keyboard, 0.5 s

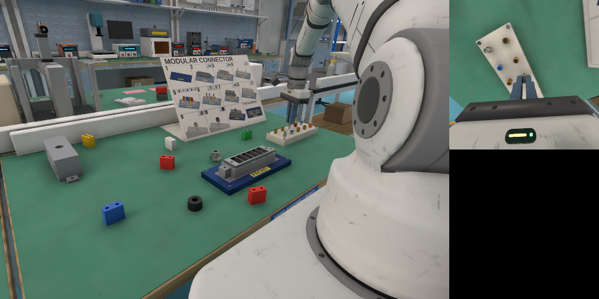R 261 286 902, 0 100 0, -37 0 93, 7. Base. Camera 346, 2 42 91, 100 -4 0

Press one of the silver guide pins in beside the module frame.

> a22 r52 s42 x7
